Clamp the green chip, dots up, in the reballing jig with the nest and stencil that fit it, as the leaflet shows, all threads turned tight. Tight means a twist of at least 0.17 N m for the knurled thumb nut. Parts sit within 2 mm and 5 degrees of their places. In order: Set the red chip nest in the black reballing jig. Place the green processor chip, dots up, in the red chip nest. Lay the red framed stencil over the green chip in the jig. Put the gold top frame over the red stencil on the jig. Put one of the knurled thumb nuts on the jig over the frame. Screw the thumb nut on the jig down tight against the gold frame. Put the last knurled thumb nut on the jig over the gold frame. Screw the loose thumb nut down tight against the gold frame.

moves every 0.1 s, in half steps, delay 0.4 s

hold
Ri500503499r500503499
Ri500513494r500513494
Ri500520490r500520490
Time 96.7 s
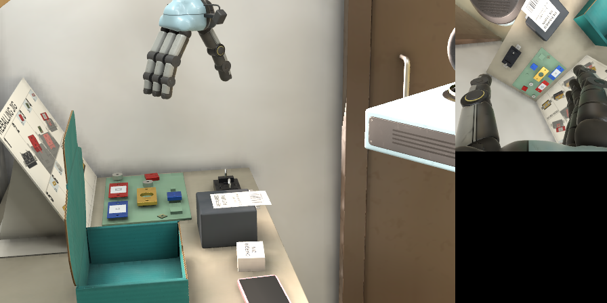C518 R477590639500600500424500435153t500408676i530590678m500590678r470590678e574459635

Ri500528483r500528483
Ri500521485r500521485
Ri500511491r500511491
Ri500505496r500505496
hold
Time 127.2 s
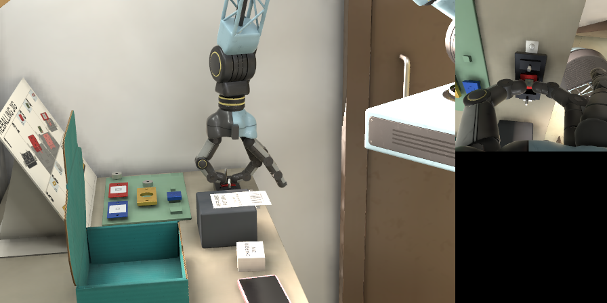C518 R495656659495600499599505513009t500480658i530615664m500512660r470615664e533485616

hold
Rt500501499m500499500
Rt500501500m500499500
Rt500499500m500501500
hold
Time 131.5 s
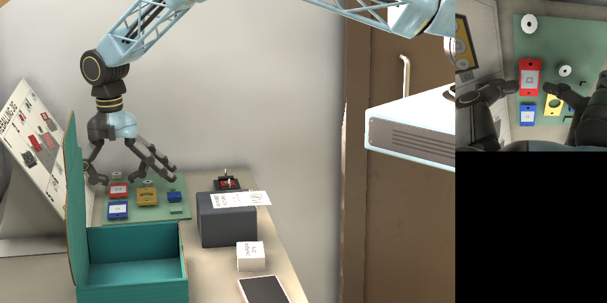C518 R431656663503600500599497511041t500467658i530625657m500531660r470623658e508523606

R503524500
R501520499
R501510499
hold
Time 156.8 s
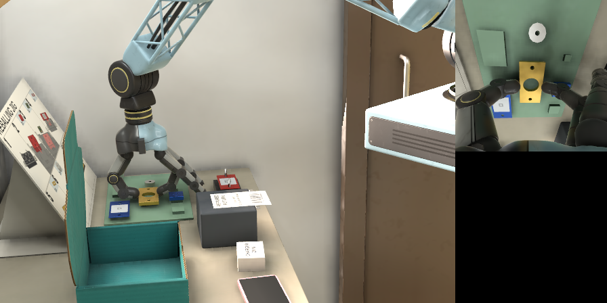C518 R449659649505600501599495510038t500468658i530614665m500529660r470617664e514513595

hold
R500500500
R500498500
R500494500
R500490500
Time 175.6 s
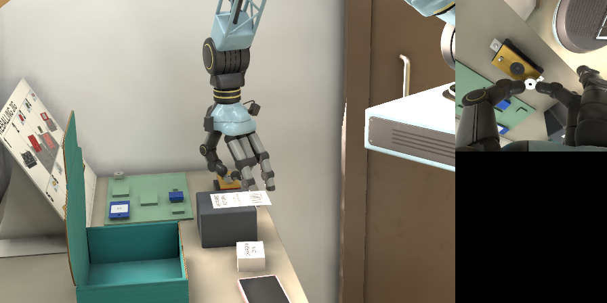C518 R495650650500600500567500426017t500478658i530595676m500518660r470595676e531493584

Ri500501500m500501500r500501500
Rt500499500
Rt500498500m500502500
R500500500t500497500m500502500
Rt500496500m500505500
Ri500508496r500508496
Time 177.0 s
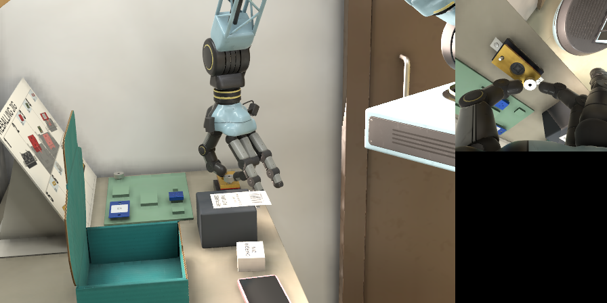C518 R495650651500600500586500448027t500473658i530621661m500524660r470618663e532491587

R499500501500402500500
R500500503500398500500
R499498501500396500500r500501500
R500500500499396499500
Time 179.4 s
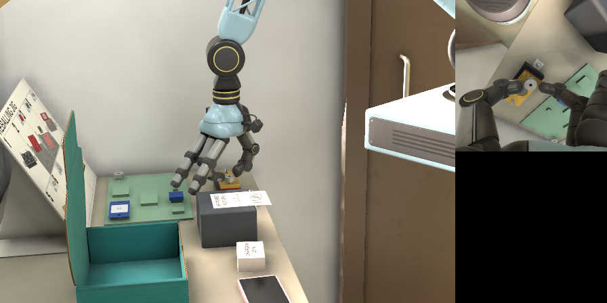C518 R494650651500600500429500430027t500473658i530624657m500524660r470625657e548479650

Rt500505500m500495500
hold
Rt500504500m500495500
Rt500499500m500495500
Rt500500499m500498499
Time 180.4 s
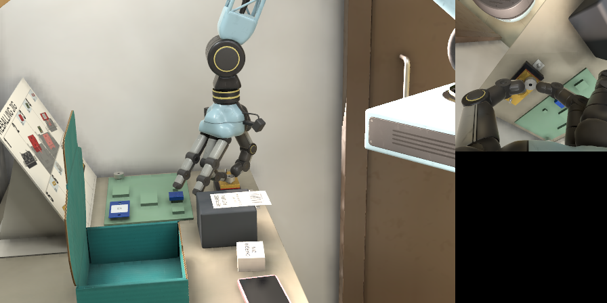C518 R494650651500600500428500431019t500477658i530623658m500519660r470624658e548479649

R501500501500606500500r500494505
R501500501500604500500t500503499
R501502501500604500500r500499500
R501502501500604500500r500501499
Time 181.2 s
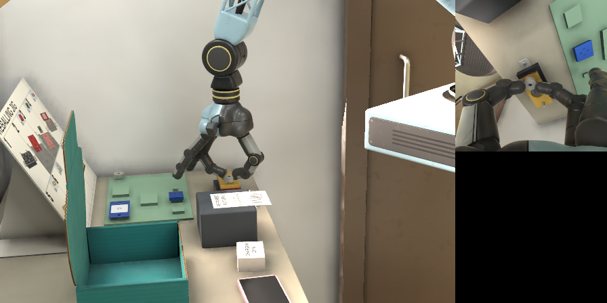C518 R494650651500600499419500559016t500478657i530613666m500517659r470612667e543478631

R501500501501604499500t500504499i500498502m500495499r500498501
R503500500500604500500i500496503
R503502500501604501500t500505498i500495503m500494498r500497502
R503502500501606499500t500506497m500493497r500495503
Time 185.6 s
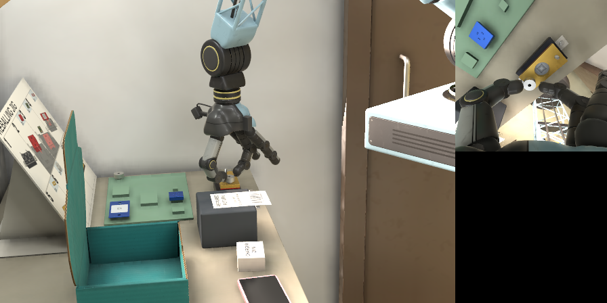C518 R495650651500600500554500584027t500474658i530624657m500524660r470625657e537481611

R499500499499400499500
R500500500499400499500
R500500500500400500500
R500500500499400501500
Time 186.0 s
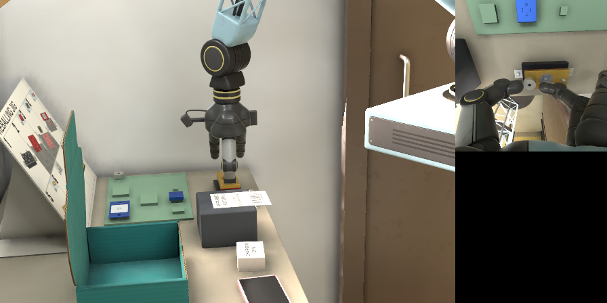C518 R494650651499600501480499598027t500474658i530624657m500524660r470625656e540479622

R500500497497400500500
R500500500499400499500
R501500499500400500500
R501500499500400500500
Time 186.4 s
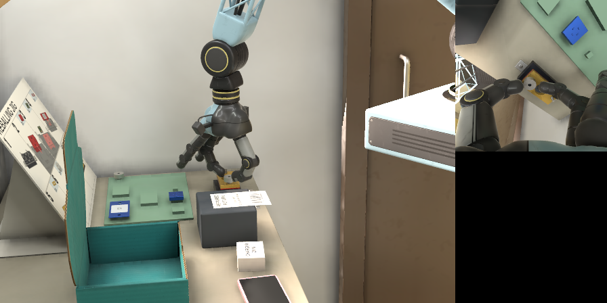C518 R494650651499600500413499549027t500474658i530624657m500524660r470625656e543478632

R501500499500400500500
R500500500499408501500
R500500500499444501500
R501500501500480500500
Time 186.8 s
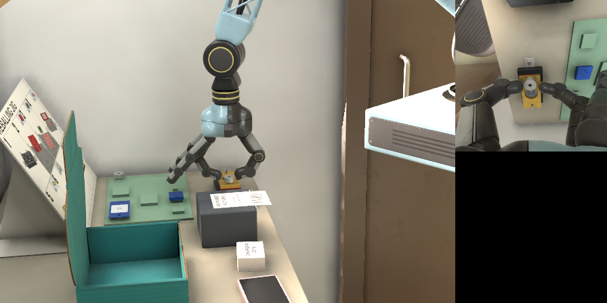C518 R494651651500600500401500484027t500474658i530624657m500524660r470625656e546478641

hold
hold
Rt500502500m500498500
Rt500505500m500495500
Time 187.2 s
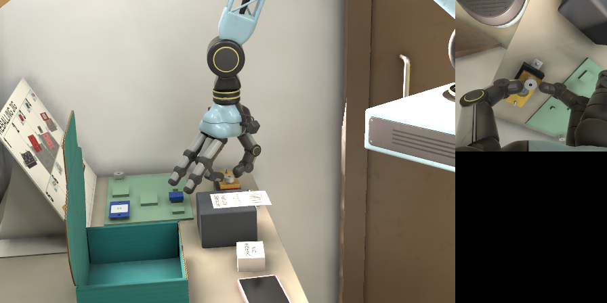C518 R494651651499600500419500442027t500474658i530624657m500524660r470625656e547478647

Rm500495500
Rt500504500m500495500
Rt500499500m500495500
Rt500500499m500498499r500499501
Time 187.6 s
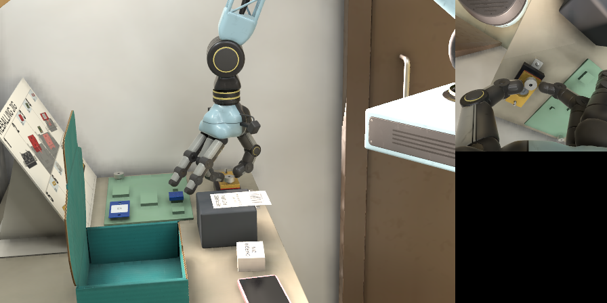C518 R494651651499600500418500443024t500475658i530624657m500522660r470625656e547478647

Rt500502498i500496503m500496497r500496504
R500500500i500493506r500494505
R500500500500508500500t500503499i500493506m500495498r500494505
R500500500500542500500t500503499i500494505
R500500500500580500500i500495504r500495504
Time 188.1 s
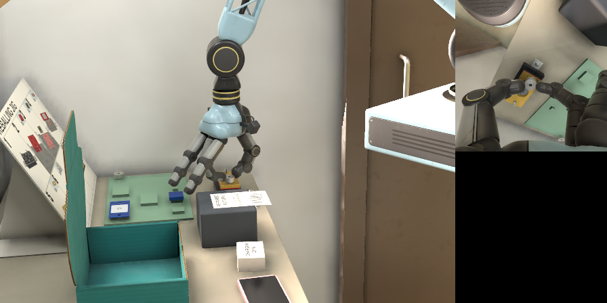C518 R494651651499600500418500443018t500477658i530623658m500518660r470624657e547478647

R500500500500600500500r500495504
R500500500500602500500
R501500501500602500500
R501500501500602500500
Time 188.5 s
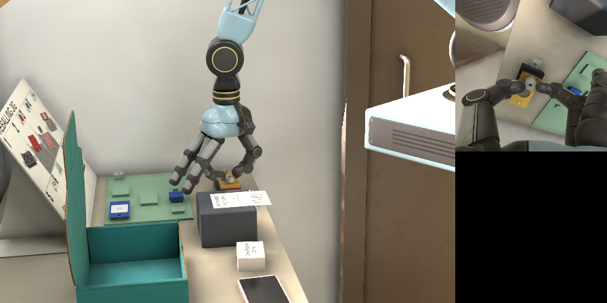C518 R494650651500600500402500480017t500478658i530615665m500518659r470617664e546478643

R501500501500600500500
R501500501500600500500
R501500501500600500500
R501500501500600500500
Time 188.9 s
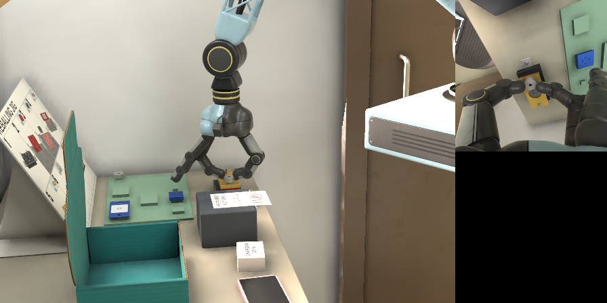C518 R494650651500600500416500554017t500478658i530614666m500518660r470614666e544478634

R501502501501600499500
R501502501501600499500
R501500501500600500500e484512442
R501500501500602500500
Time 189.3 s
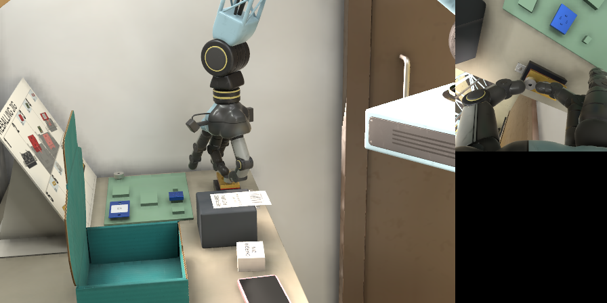C518 R495650651499600499467501594017t500478658i530614666m500518660r470614666e541478625

R501502499503602500500
R501502499501600499500
R500502500501600499500
R500502500500600500500
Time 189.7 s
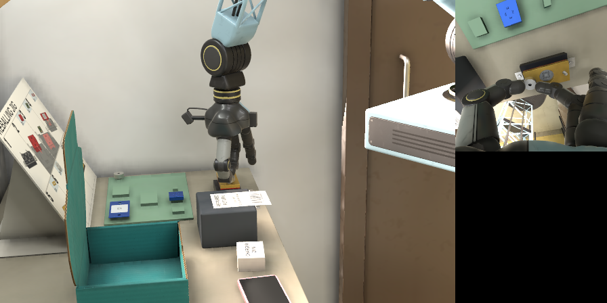C518 R495650651500600499551501586017t500477658i530614666m500517660r470614666e538481613

R500500500500598500500
R500500500501596499500t500504498i500499501m500495498r500499500
R500502500501596499500t500505498i500498501m500494498r500498501
R500502500500596500500m500493497r500496502
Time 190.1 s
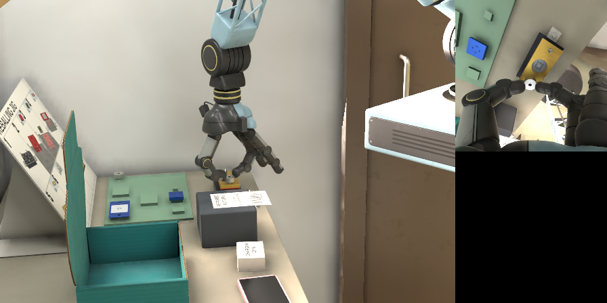C518 R495650651500600500593501536017t500478658i530614666m500518660r470614666e535484601

R500502500500594500500t500506498i500498501m500492497r500493504
R500502500501592499500t500506497i500495503m500491496r500492505
R500502500501568499500i500493504m500490496r500493504
R500502500500530500500t500507496i500492505m500489495r500494504
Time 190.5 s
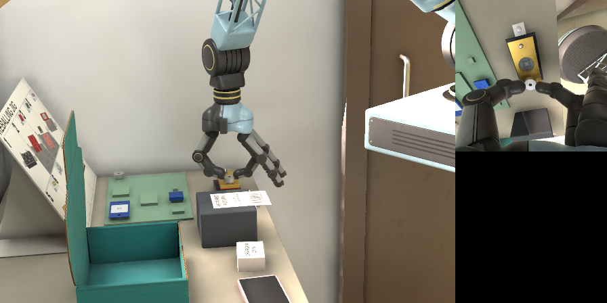C518 R495650651500600499594500465017t500478658i530612667m500518660r470612667e532489590

Ri500492504r500494503
Ri500493504m500488494r500494503
Ri500494503r500495502
Rt500503498i500499500m500494497r500500501
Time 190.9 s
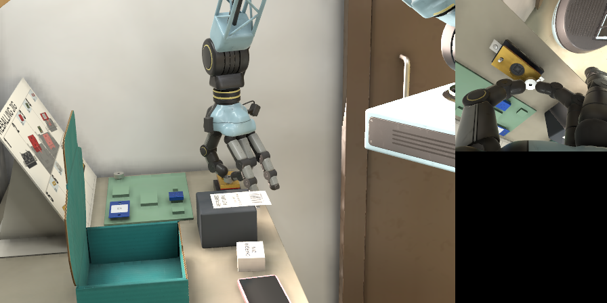C518 R495650650500600500566500425017t500478658i530605671m500518660r470603672e531494583

Rt500499500i500504498m500499500r500504499
Rm500501500
Rt500499500
Rt500498500m500502500
Rt500498500m500503500
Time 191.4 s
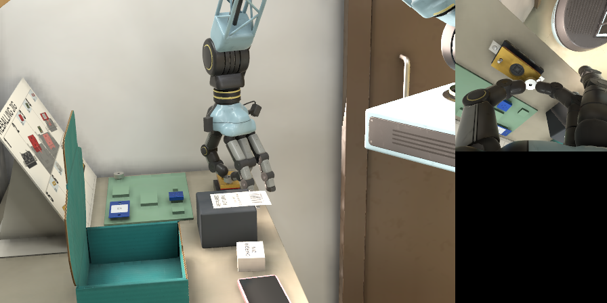C518 R495650650500600500566500425017t500478658i530598674m500518660r470599675e531493584

Rt500496500m500506500
Ri500506496r500506496
Ri500514491m500503500r500511493
Rt500499500i500516489r500513491
R501500501500476500500i500513490r500514490
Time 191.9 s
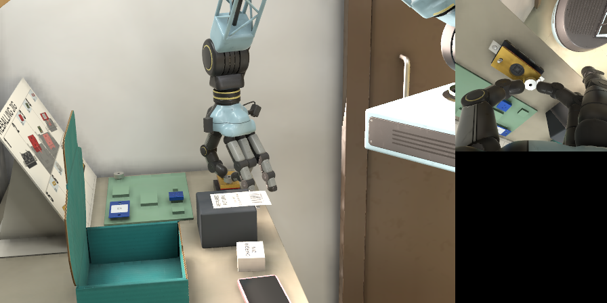C518 R495651650500600500567500425023t500476658i530603672m500521660r470602674e531494584

R501500501500440500500i500509493r500512490
R501498501500416500500r500509493e509476537
R501498501500406500500i500503497
R500500500500404500500i500501499
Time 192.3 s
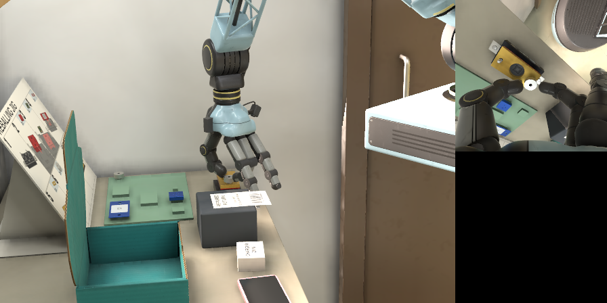C518 R495651651500600500572500430028t500473658i530618662m500524660r470615665e531493585

R500500503500404500500r500501499
R500498503500402500500
R500498500500398500500
R500500500500398500500e513482552
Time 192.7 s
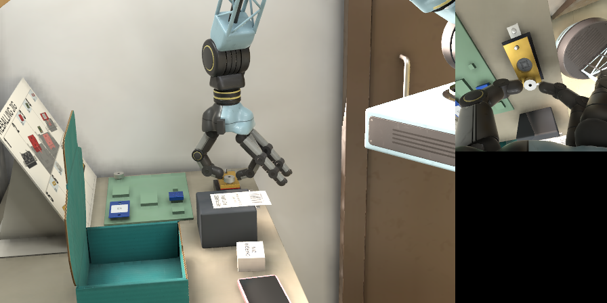C518 R495651651500600500600500490028t500473658i530624658m500524660r470624657e533488594

R501500501500398500500
R500500500497396500500
R499498501497396500500
R500500503500396500500
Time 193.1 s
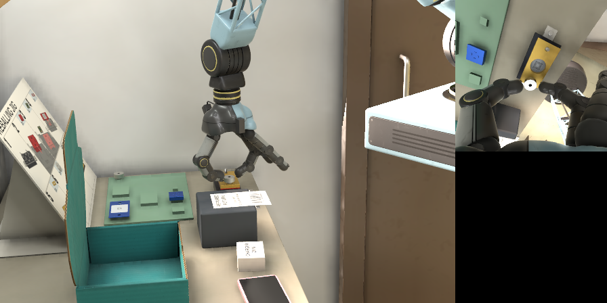C518 R495651651500600501579500562028t500473658i530625657m500524660r470625657e536483605

R500500500500396500500
R499500499500398500500
R499500501499398501500
R500500500499396499500
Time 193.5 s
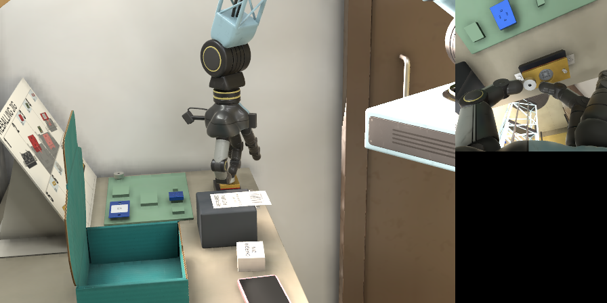C518 R495651651500600500512500599028t500473658i530625657m500524660r470625657e539480617

R500498500499396499500
R499500499500398500500
R499500499499398501500e512498542
R500500497499396501500
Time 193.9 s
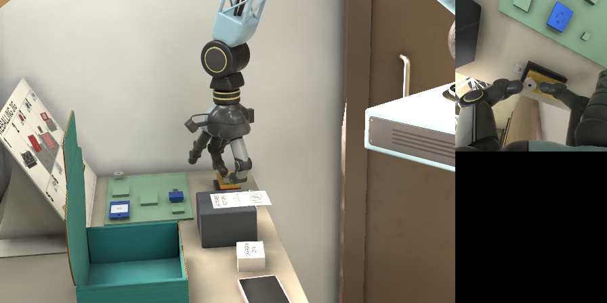C518 R494651651500600500438500578028t500473658i530625657m500524660r470625657e542478628

R501500499500396500500
R500500500500398500500
R500500500499398499500
R500500500500404500500
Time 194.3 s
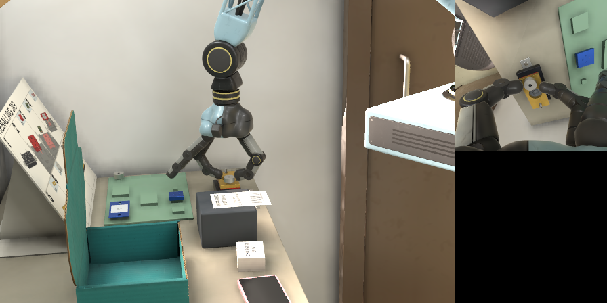C518 R494651651499600500401499511028t500473658i530625657m500524660r470625657e544478637

R503500500500440500500
R501500499
hold
R500500500
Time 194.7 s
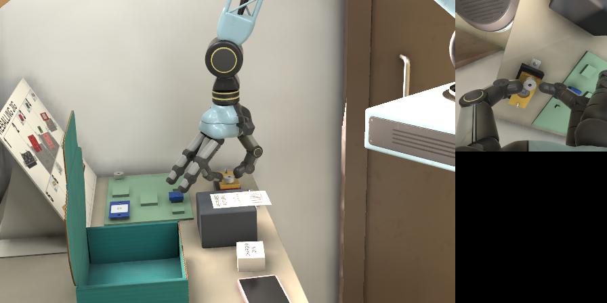C518 R494651651500600500421500439028t500473658i530625657m500524660r470625657e547479647

R501500501500500500500t500502500m500499500
Rt500505500m500495500
R500500500
Rt500504500m500495500
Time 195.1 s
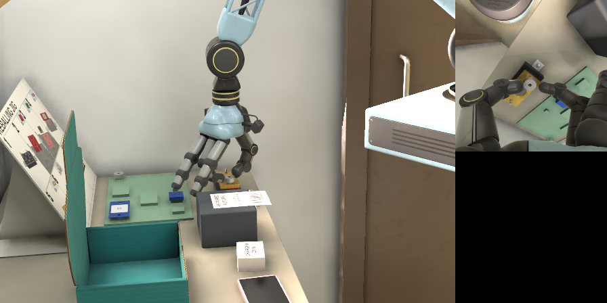C518 R494651651500600500426500432028t500473658i530625657m500524660r470625657e547479648

Rt500499500m500495500
Rt500498500m500495500
Rt500501499i500499501m500498499r500499501
Rt500503498i500495504m500497497r500495504
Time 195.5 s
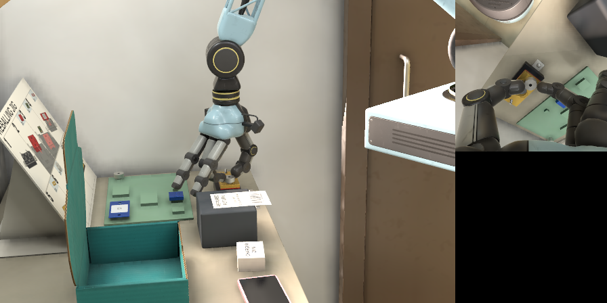C518 R494651651500600500427500432019t500477658i530625657m500519660r470625657e547479648

R501500501500508500500i500493506r500494505
R500500500500544500500t500504499i500492506m500495498r500493506
R500500500500584500500i500493505r500493506
R500500500500602500500i500495504
R500500503500604500500r500498502
R501500501500604500500i500498502r500501499
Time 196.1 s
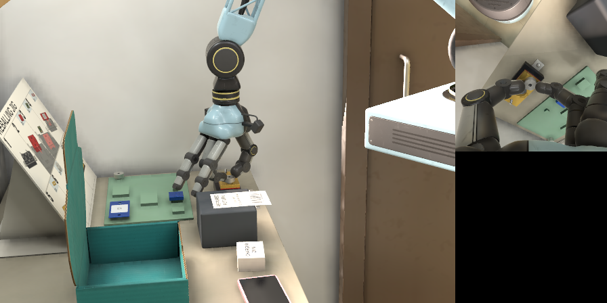C518 R494651651500600500418500443017t500477657i530618662m500518659r470619661e547478647

R501500501500604500500r500502498
R501502501500604500500
R501502501500604500500
R501500501500604500500
